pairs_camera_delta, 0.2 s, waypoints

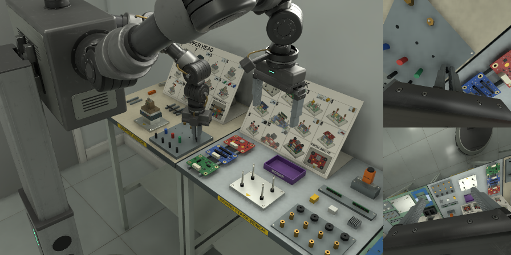R 196 -40 904, 1 84 54, -58 -44 69, 110. L 21 37 1552, 1 84 54, 95 16 -27, 9. Base. Camera 1774, -1 -84 -54

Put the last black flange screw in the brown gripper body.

R: position x=+0 y=+0 z=+0 | L: position x=+0 y=+0 z=+0 grip=-9 | base forward=+0 left=+0 turn_left=+0.0
